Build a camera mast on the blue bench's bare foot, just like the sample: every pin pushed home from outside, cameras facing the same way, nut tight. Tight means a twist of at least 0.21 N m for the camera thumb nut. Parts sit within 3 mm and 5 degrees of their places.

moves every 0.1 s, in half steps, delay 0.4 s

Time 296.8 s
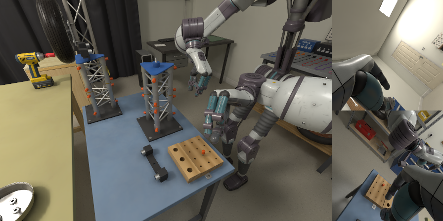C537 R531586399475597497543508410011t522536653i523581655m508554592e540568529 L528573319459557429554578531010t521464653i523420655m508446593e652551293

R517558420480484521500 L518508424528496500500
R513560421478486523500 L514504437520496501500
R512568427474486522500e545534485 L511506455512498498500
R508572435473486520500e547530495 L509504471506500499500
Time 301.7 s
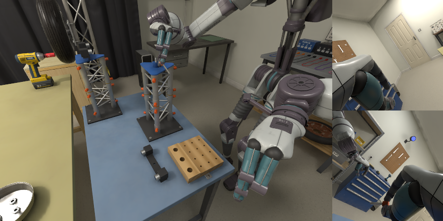C537 R493546394490579439513441421001t522542653i525571655m509556579e538559542 L535578289463582457553557563010t521464653i523420655m508446593e671522280

R424516573496512465500
R423526575496510465500
R425536575496508465500
R430546572497506465500i500493498
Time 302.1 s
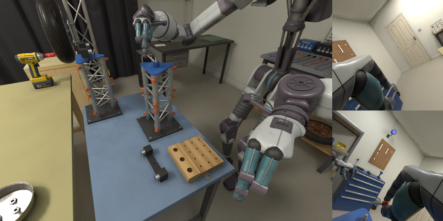C537 R475543411506575435486436425001t522542653i525571655m509556579e540556549 L535578289463582457553557563010t521464653i523420655m508446593e671522280

R436554571497506467500
R447566564497506467500e501502496
R463572553497504469500e503506494
R496556524498502475500
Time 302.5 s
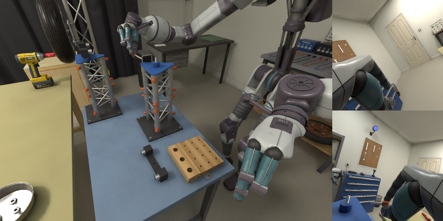C537 R461549426520570432467439428001t522542653i525571655m509556579e541556550 L535578289463582457553557563010t521464653i523420655m508446593e671522280

R527538496499502482500
R537516482500500490500
R531504481
R518500487502500500500
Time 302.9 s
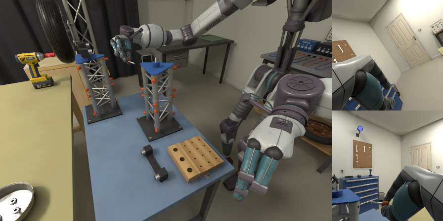C537 R451562438534561429451447431001t522542653i524572655m509556579e541557548 L535578289463582457553557563010t521464653i523420655m508446593e671522280

hold
hold
hold
R504498499
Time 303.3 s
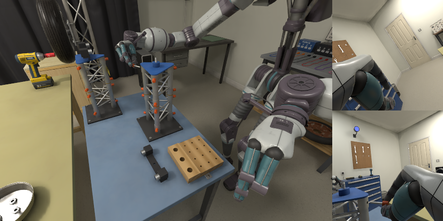C537 R458565435538559428447450431001t522542653i524572655m509556579e545560549 L535578289463582457553557563010t521464653i523420655m508446593e671522280

R506496499500498502500
R505496497
R503500496
R503502494
